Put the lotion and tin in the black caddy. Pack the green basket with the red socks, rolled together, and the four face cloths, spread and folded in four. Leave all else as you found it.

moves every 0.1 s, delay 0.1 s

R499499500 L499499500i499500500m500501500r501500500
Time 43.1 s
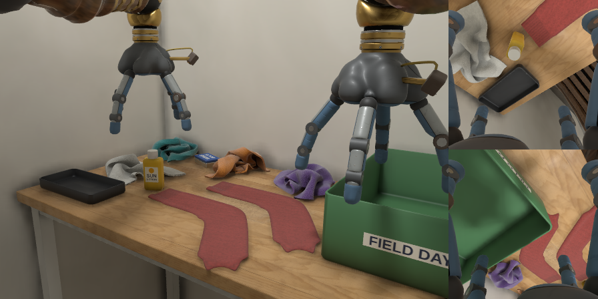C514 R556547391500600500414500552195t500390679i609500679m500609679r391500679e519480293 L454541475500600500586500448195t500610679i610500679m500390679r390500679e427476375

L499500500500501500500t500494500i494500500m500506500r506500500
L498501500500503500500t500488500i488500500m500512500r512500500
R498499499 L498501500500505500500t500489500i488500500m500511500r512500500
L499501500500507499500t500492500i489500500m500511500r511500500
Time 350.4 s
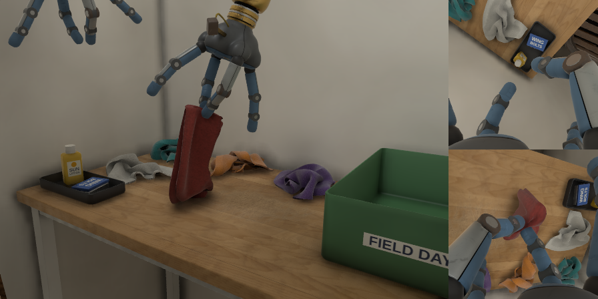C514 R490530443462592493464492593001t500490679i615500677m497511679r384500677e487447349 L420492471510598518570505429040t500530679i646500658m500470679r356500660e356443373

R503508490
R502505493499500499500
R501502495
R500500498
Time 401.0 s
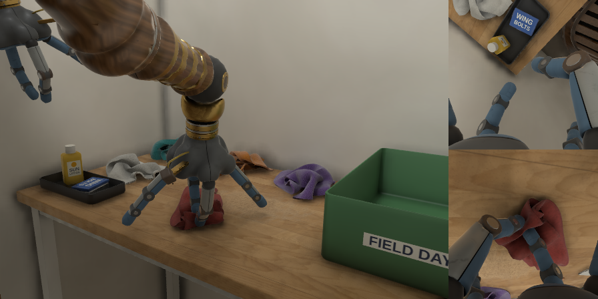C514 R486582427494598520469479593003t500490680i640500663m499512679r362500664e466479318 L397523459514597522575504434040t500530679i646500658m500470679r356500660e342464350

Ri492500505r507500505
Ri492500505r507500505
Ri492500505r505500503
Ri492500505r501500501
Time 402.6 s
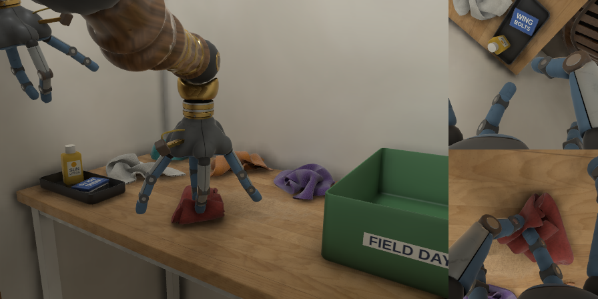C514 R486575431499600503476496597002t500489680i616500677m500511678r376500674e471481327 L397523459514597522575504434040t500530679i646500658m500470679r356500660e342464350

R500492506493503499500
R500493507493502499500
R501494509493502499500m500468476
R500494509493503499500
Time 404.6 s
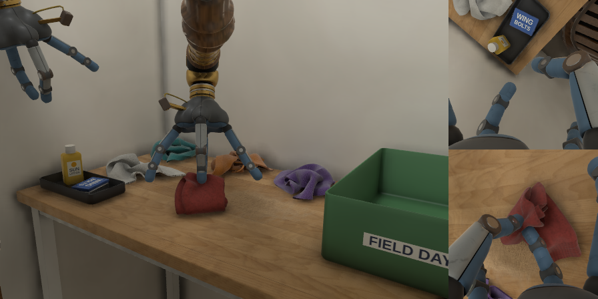C514 R487568451501588453499547588002t500488680i616500677m500510678r376500674e493472384 L397523459514597522575504434040t500530679i646500658m500470679r356500660e342464350

R501505507494504501500
R501508507495504501500
R501509507495504501500
R500508505496504501500
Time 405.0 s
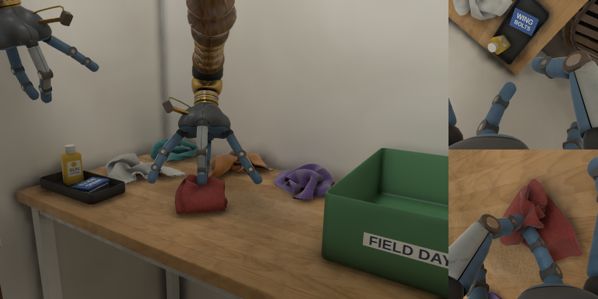C514 R487572454497583445504555583002t500488680i616500677m501510678r376500674e493463400 L397523459514597522575504434040t500530679i646500658m500470679r356500660e342464350

R500504503497503500500
R501502500499502500500
hold
Rt500527482
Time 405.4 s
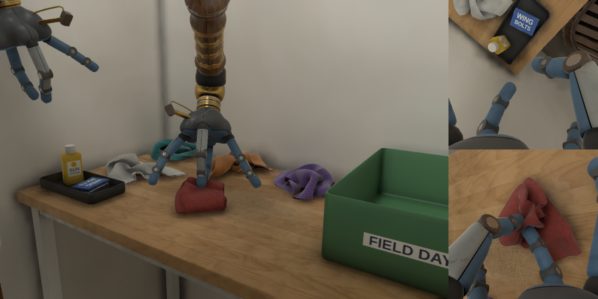C514 R487574456494581442508559581002t500488680i616500677m501509678r376500674e488449417 L397523459514597522575504434040t500530679i646500658m500470679r356500660e342464350

hold
hold
hold
R500499499
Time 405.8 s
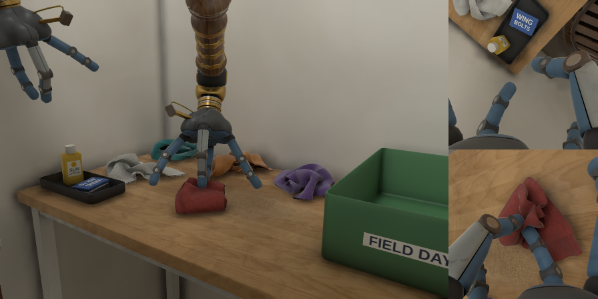C514 R487574456494581442508558581002t500488681i616500677m501509678r376500674e488450416 L397523459514597522575504434040t500530679i646500658m500470679r356500660e342464350

R500499499501500499500
R500499499503500499500
R500501497504500500500
R500501498504500500500
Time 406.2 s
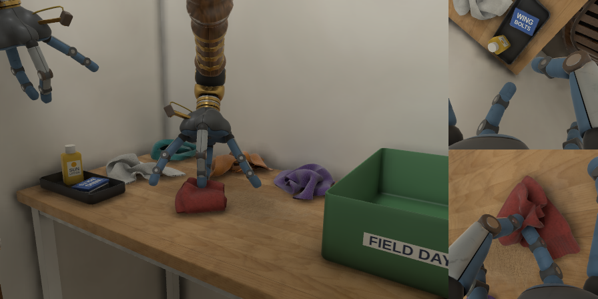C514 R487574456495583444508556583002t500488680i616500677m501509678r376500674e490454412 L397523459514597522575504434040t500530679i646500658m500470679r356500660e342464350

R500501499504500500500
R499501500504499499500
R499501500504499499500
R500501500504500500500
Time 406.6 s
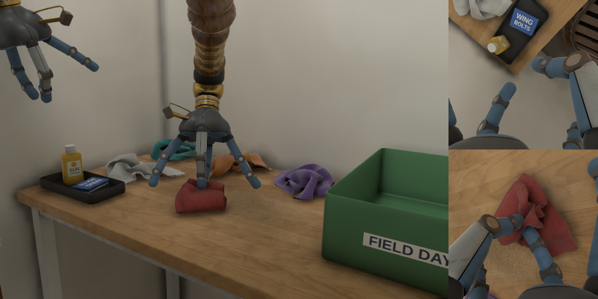C514 R487575457496586449508551586002t500488680i616500677m501509678r376500674e492460403 L397523459514597522575504434040t500530679i646500658m500470679r356500660e342464350

R500501500504500500500
R500501499503500500500
hold
R500500498501500500500
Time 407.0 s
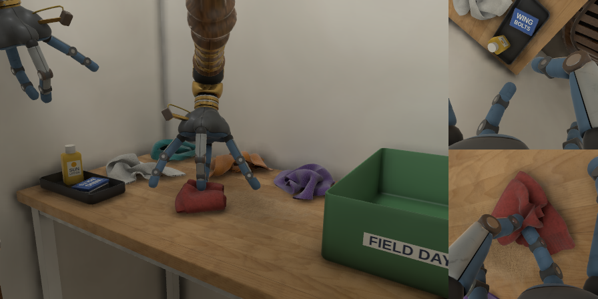C514 R486575458496589454508546588002t500488680i616500677m501510678r376500674e493464398 L397523459514597522575504434040t500530679i646500658m500470679r356500660e342464350

R500500499
hold
hold
Rm499470478
R501499500t500519487i508500497m499478485r490500494
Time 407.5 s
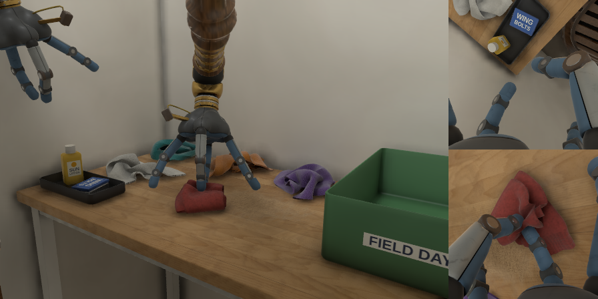C514 R486576458496589454508546589002t500488680i616500677m501510678r376500674e493464398 L397523459514597522575504434040t500530679i646500658m500470679r356500660e342464350

Rt500505494i516500491m499495495r483500488
R500499500t500495498i522500487m499508501r485500489
R500500500t500494499m499510502r485500488
Rt500494500i513500490m500510502r491500492
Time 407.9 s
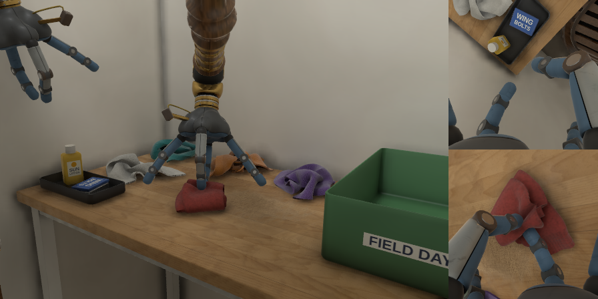C514 R486576458496589454508546589009t500485678i635500666m500513677r362500664e493464398 L397523459514597522575504434040t500530679i646500658m500470679r356500660e342464350

R500499500i509500493m500505501
Rt500499500m500501500
R501499500t500501500m500499500r496500496
hold
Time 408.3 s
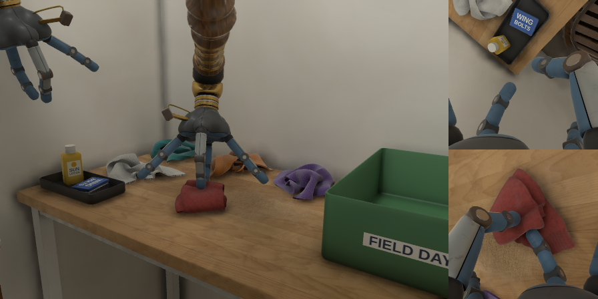C514 R486576459496589454508546589020t500480679i646500658m500520679r358500661e493463399 L397523459514597522575504434040t500530679i646500658m500470679r356500660e342464350

hold
hold
R500495501501500500500t500494500m500506500e505502497
R500491503503500499500t500489500m500511500e506505492
R501488505505500499500
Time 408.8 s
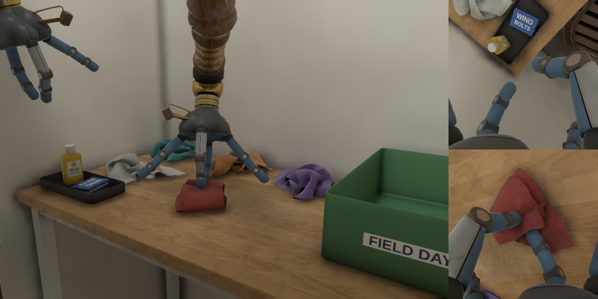C514 R486575459496589455508545589020t500480679i646500658m500520679r357500660e494464399 L397523459514597522575504434040t500530679i646500658m500470679r356500660e342464350

R501485506506500500500
R501487503508500500500
R501490498510500499500
R500492493510500499500
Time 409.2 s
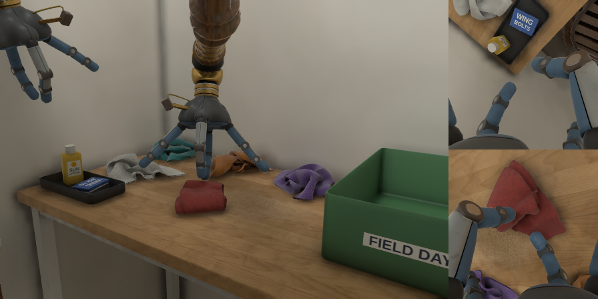C514 R487569463497593464508536593039t500471679i646500658m500530679r357500660e495468390 L397523459514597522575504434040t500530679i646500658m500470679r356500660e342464350

R499494492511500499500
R499495491511500498500
R499495491511500498500
R499496491511500499500
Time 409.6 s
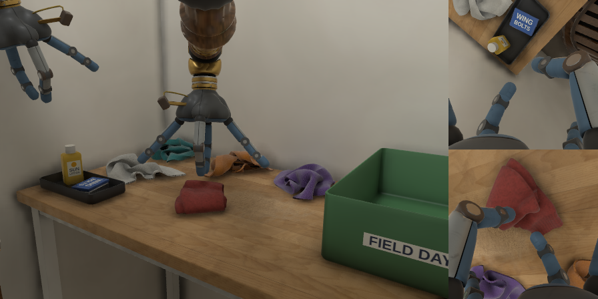C514 R487566460498598480509520598040t500470679i646500658m500530679r357500660e493476372 L397523459514597522575504434040t500530679i646500658m500470679r356500660e342464350

R499497488511500499500
R499497485511500498500
R499498484511500498500
R499499484510500499500
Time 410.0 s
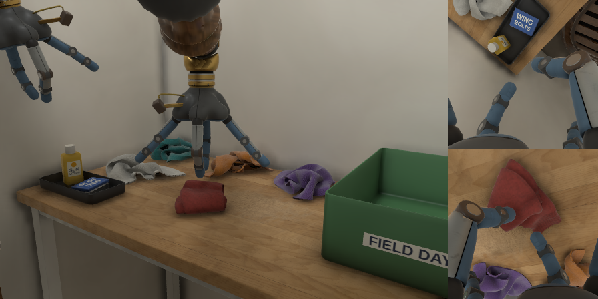C514 R486565456500600497509503600040t500470679i646500658m500530679r357500660e486481355 L397523459514597522575504434040t500530679i646500658m500470679r356500660e342464350

R499499486509500499500
R499499489508500499500
R499499492505500499500
R500499495503500499500
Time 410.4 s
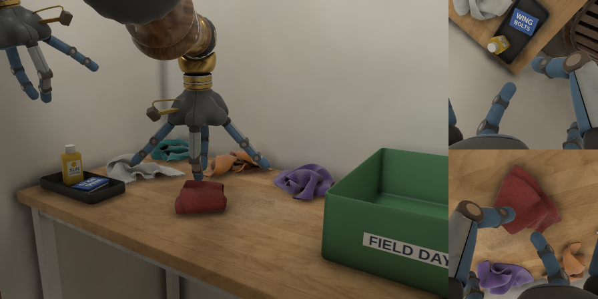C514 R486564451501599511509489599040t500470679i646500658m500530679r357500660e478482340 L397523459514597522575504434040t500530679i646500658m500470679r356500660e342464350

hold
R500500499
hold
Rt500499500m500501500
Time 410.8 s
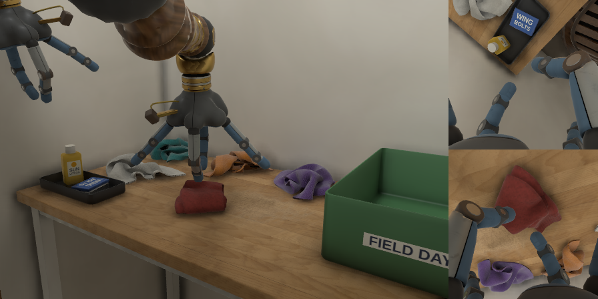C514 R486564450501599514509486599040t500470679i646500658m500530679r357500660e476482338 L397523459514597522575504434040t500530679i646500658m500470679r356500660e342464350

R500501497500499500500
R500502494501498500500
R500503491502496500500
R499504489502495500500
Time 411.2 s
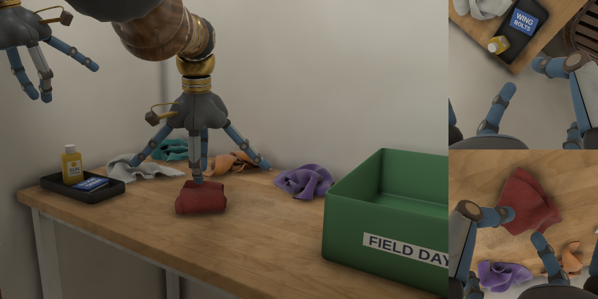C514 R486565449501599515507485599041t500470679i646500658m500531679r357500660e475482336 L397523459514597522575504434040t500530679i646500658m500470679r356500660e342464350

R499506488503495500500
R500506488503495500500
R499508488503495500500
R499509491503496500500
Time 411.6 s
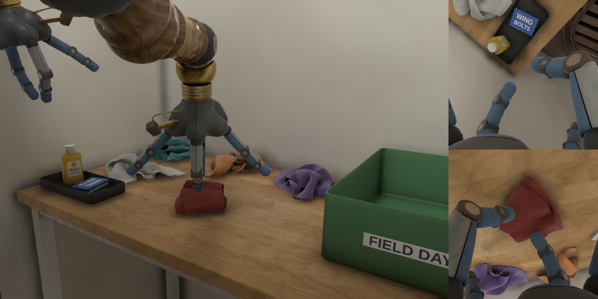C514 R486568444499598519498481598042t500469679i646500658m500531679r357500660e472482330 L397523459514597522575504434040t500530679i646500658m500470679r356500660e342464350

R500512494
R501514497500499499500
R500515499
R500515500
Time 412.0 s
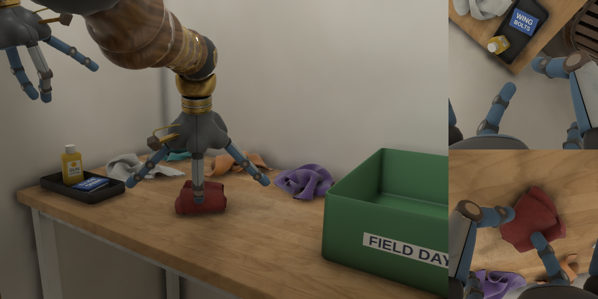C514 R485574442499598520495480598042t500469679i646500658m500531679r357500660e470481328 L397523459514597522575504434040t500530679i646500658m500470679r356500660e342464350

R500513499
R500511499
R500509498
R500507499
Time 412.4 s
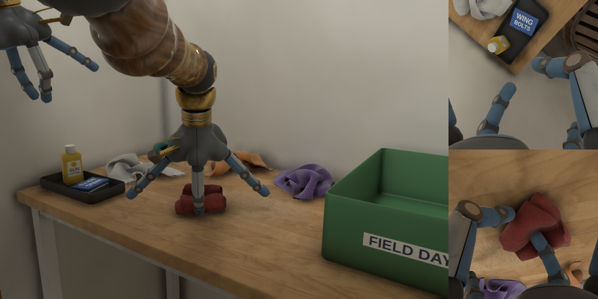C514 R485580443500598520495480598041t500469679i646500658m500531679r357500660e472482330 L397523459514597522575504434040t500530679i646500658m500470679r356500660e342464350

hold
hold
hold
R500501500t500502500m500498500r497500497
R500501501t500504500m500496500
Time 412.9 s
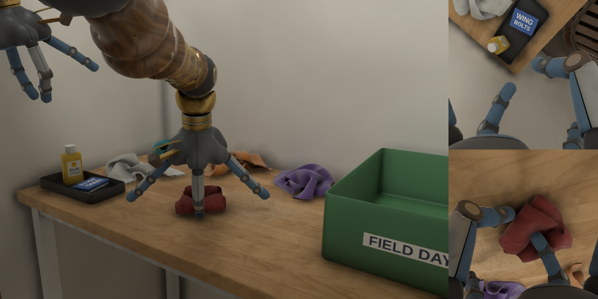C514 R485581443500598520495480598041t500470679i646500658m500530678r357500660e472482330 L397523459514597522575504434040t500530679i646500658m500470679r356500660e342464350

R500501501t500504500
R500501501t500504500m500497501
R500502502t500504500m500497501
R500502502t500504500m500497501
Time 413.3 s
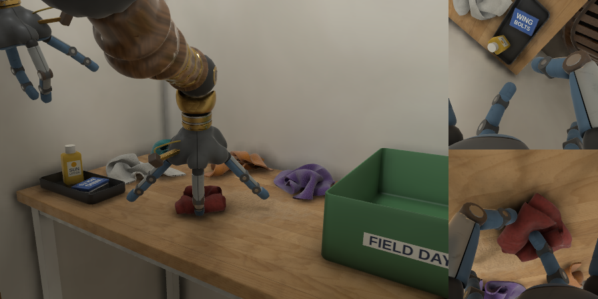C514 R485581444500598520495480598032t500475679i646500658m500526678r358500661e472482331 L397523459514597522575504434040t500530679i646500658m500470679r356500660e342464350

R500502502t500504500m500496501
R500502501t500505500m500497501
R500502501t500505500m500497501
R499503502t500505500m500501501
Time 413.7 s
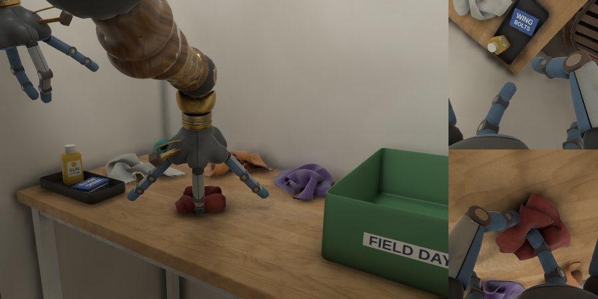C514 R485581445500598521495479598021t500480679i646500658m500521678r358500661e473482332 L397523459514597522575504434040t500530679i646500658m500470679r356500660e342464350

R499503502t500505500
R500503501t500506500
R500503501t500507499
R500503502t500508499
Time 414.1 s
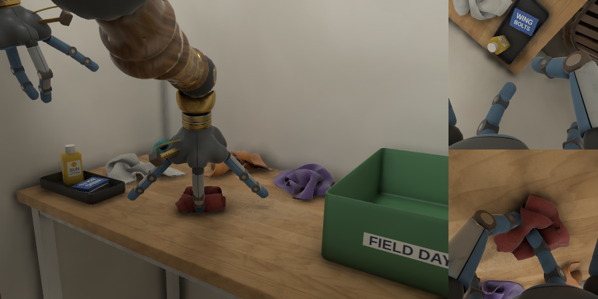C514 R485581446500598520495480598016t500483680i646500658m500519677r358500661e474482333 L397523459514597522575504434040t500530679i646500658m500470679r356500660e342464350

Rt500507496m500496498r497500497
Rt500515490i497500503m500483491r500500499
Rt500522485i493500506m500472483r504500503
Rt500522486i490500508m500471482r506500505
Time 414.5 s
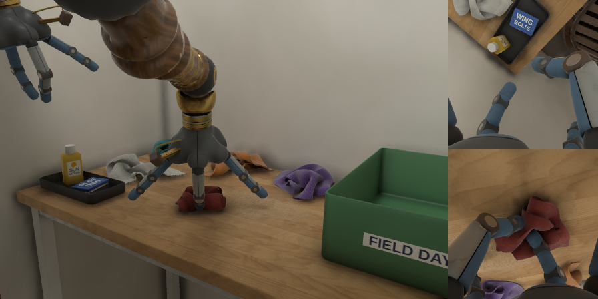C514 R485581447500598520495480598007t500490677i644500659m500517676r361500663e474482333 L397523459514597522575504434040t500530679i646500658m500470679r356500660e342464350

Rr505500504
Ri492500506r504500503
Ri492500505r504500502
Ri492500505r503500502
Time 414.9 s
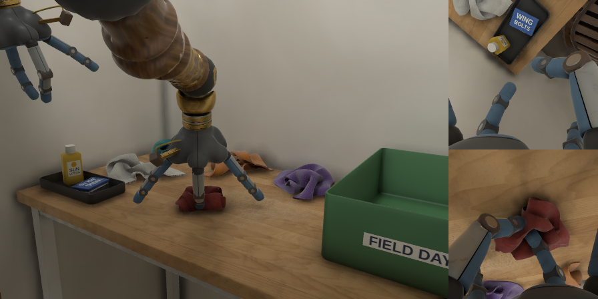C514 R485581447500598520495480598005t500491678i634500668m500515676r368500669e474482334 L397523459514597522575504434040t500530679i646500658m500470679r356500660e342464350

Ri492500505r502500501
R500501499i492500505r505500503
R500498500i493500504r505500503
R500495500500501501500i496500502r505500503
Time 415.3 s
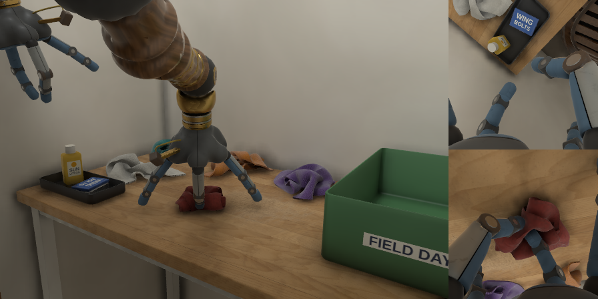C514 R485581447500598520495480598005t500490678i623500674m500515676r373500672e474482334 L397523459514597522575504434040t500530679i646500658m500470679r356500660e342464350

R501492501500502501500i498500501
R501489501500502500500i498500501
R501487501r502500501
R501486501500502500500
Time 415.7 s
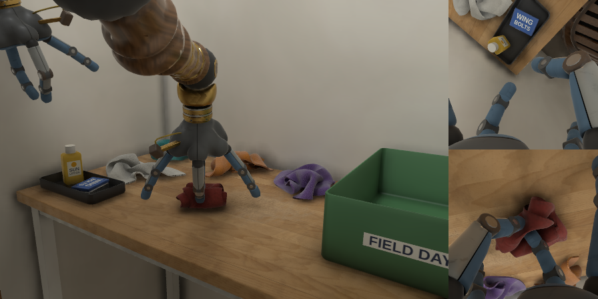C514 R486577448500598521497479598005t500490678i620500676m500515676r376500674e474482333 L397523459514597522575504434040t500530679i646500658m500470679r356500660e342464350

R501487501i499500500
R501487501500502500500i499500500r501500500
R501487500500502500500i498500500r501500500
R502487500500502500500i497500501r502500501
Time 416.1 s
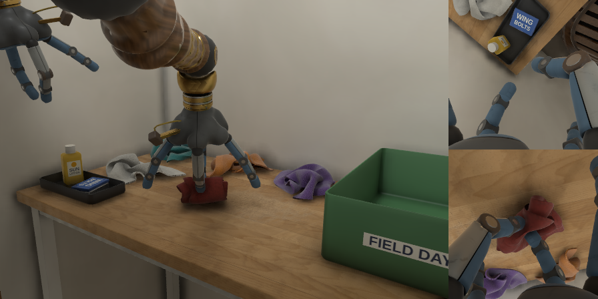C514 R486572448500598520500480598005t500490678i618500676m500515676r378500675e473482333 L397523459514597522575504434040t500530679i646500658m500470679r356500660e342464350

R503487500500502500500r503500501
R504487500500502500500r503500501
R504488498500502500500r503500501
R504488498500503500500r503500501
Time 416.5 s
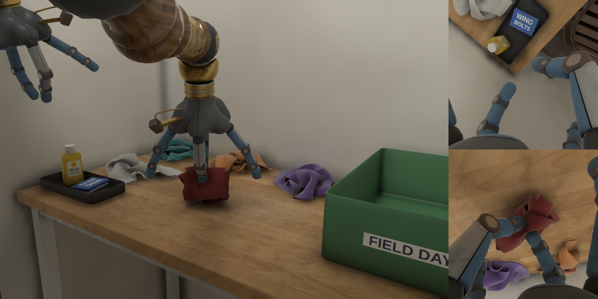C514 R487566449501598520503480598005t500490678i616500677m500515676r382500676e473482332 L397523459514597522575504434040t500530679i646500658m500470679r356500660e342464350

R504488498
R505487498500502500500
R505487497500503500500
R505488497500503500500
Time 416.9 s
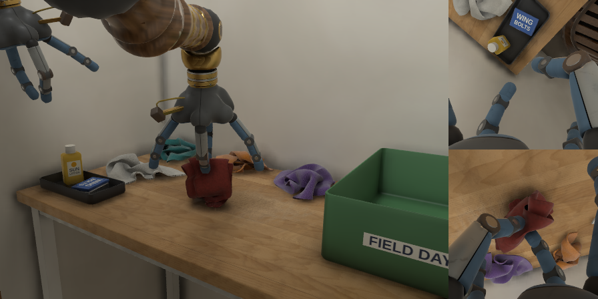C514 R489561448501598521506479598005t500490678i616500677m500515676r384500677e472482331 L397523459514597522575504434040t500530679i646500658m500470679r356500660e342464350

R505488497500502500500
R504488498500502499500
R504490498500502500500
R503492498500502500500
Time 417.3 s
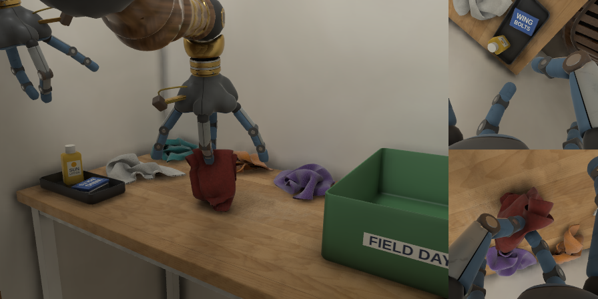C514 R491555447503598521510479597005t500490678i616500677m500515676r384500677e472482330 L397523459514597522575504434040t500530679i646500658m500470679r356500660e342464350

R502494498
hold
hold
R500499499
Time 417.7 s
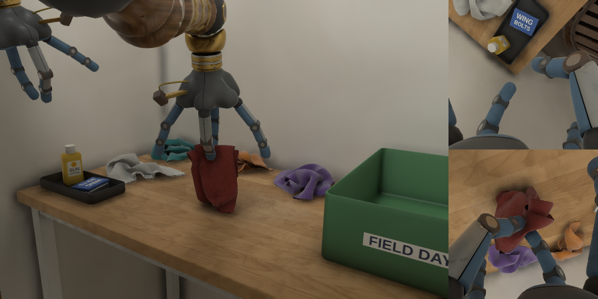C514 R492553447503598520512479597005t500490678i616500677m500515676r384500677e472482330 L397523459514597522575504434040t500530679i646500658m500470679r356500660e342464350

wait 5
Rt500502500i497500500m500494500r503500501
Ri493500502r508500503
Ri492500503
Ri491500503m500494499r507500502
